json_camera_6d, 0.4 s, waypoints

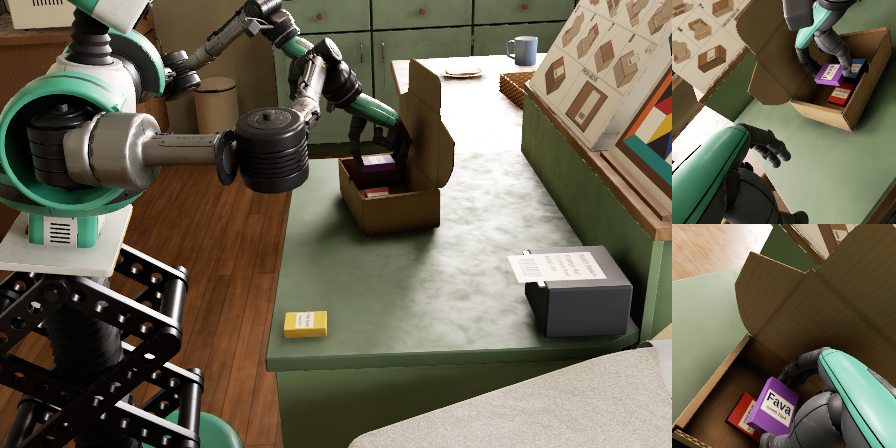R 77 -120 1396, 4 91 42, 98 -12 16, 53, tips 16 13 124, 23 82 125, 6 81 126, -10 42 56, -22 42 51. L -44 -248 1555, 5 91 42, -94 -9 32, 57, tips 15 -11 125, 24 -83 126, 6 -83 125, -10 -40 66, -21 -39 60. Base. Camera 567, -5 -91 -42
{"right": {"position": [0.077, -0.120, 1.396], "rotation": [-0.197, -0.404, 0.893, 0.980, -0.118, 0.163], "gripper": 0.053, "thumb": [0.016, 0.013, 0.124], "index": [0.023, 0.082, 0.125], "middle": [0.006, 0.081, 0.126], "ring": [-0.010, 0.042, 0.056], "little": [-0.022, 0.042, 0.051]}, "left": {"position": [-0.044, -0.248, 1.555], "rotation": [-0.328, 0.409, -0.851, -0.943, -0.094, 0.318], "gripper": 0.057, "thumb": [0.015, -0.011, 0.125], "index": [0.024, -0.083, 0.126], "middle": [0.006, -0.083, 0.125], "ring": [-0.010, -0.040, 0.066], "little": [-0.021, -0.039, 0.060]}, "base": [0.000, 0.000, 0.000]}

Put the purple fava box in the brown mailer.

{"right": {"position": [0.080, -0.075, 1.421], "rotation": [-0.199, -0.408, 0.891, 0.979, -0.122, 0.163], "gripper": 0.039, "thumb": [0.016, 0.027, 0.122], "index": [0.023, 0.076, 0.125], "middle": [0.006, 0.071, 0.124], "ring": [-0.011, 0.042, 0.057], "little": [-0.022, 0.042, 0.051]}, "left": {"position": [-0.044, -0.248, 1.554], "rotation": [-0.328, 0.409, -0.851, -0.943, -0.094, 0.319], "gripper": 0.057, "thumb": [0.015, -0.011, 0.125], "index": [0.024, -0.083, 0.126], "middle": [0.006, -0.083, 0.126], "ring": [-0.010, -0.040, 0.065], "little": [-0.021, -0.039, 0.060]}, "base": [0.000, 0.000, 0.000]}
